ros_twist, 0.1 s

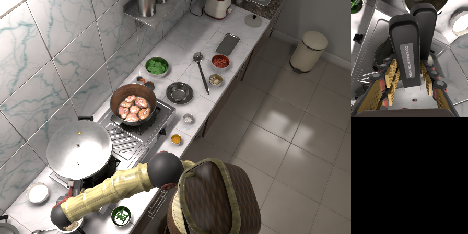R 545 259 308, 34 -39 -85, 85 51 11, 40. Base. Camera 36 432 1618, 21 -48 -85, -88 -46 4

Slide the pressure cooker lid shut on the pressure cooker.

twist: {linear: {x: 0.000, y: 0.000, z: 0.000}, angular: {x: -0.08, y: -0.07, z: 0.01}}
gripper: {position: 0.080}
cmd_vel: {linear: {x: 0.000, y: 0.000}, angular: {z: 0.00}}
